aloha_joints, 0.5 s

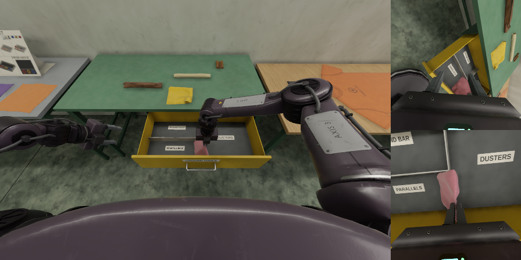R joints 85 13 -120 80 -58 0 -22, 480 -57 825, 0 0 -100, 0 -100 0, 3. L joints 30 105 -54 121 -29 8 -13, 435 363 989, 47 -33 -82, 66 -48 57, 60. Torso joints 794. Base. Head 0 56. Camera 126 2 1493, 56 0 -83, 0 -100 0
[0.517, 1.827, -0.949, 2.112, -0.504, 0.134, -0.226, 0.54, 1.489, 0.229, -2.103, 1.395, -1.008, 0.007, -0.376, 0.03, 0.794, 0.000, 0.000, 0.000, -0.002, 0.978]

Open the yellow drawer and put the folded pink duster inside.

[0.517, 1.827, -0.949, 2.112, -0.504, 0.134, -0.226, 0.54, 1.469, 0.288, -2.133, 1.396, -0.965, -0.006, -0.433, 0.00, 0.794, 0.000, 0.000, 0.000, -0.002, 0.978]
